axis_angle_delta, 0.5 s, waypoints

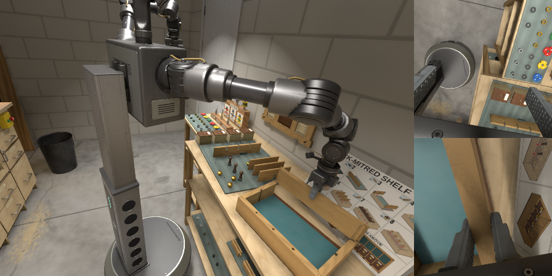R 431 -657 1008, 0 0 -100, 99 -13 0, 21. L 423 402 1372, 0 0 -100, 94 -33 0, 110. Base. Camera -287 -786 1519, 59 66 -47, 77 -64 8

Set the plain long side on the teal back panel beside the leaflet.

right position: 0.1 0.1 -0.6; gripper: 0.0
left position: 0.0 0.1 0.0
base: 0.0 0.0 0.0
